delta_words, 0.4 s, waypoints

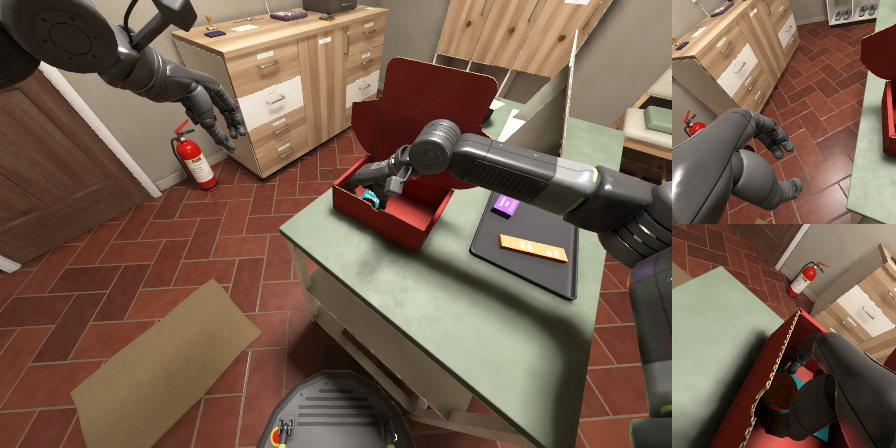R 77 414 390, 1 100 0, -80 1 60, 57, tips 15 11 125, 24 83 125, 6 84 125, -10 40 66, -21 39 60. L -191 224 381, 26 96 1, 0 1 -100, 31, tips 15 -23 125, 24 -70 125, 6 -70 126, -10 -41 66, -21 -39 59. Base. Head 0 41. Camera 443, 0 78 62, 100 0 0

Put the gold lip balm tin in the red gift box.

R up 20 close 1t500500500i500501500m501498500r500500500l500500500 L right 0 open 1t500500500i500500500m500500500r500500500l500500500 B500500500 E499500
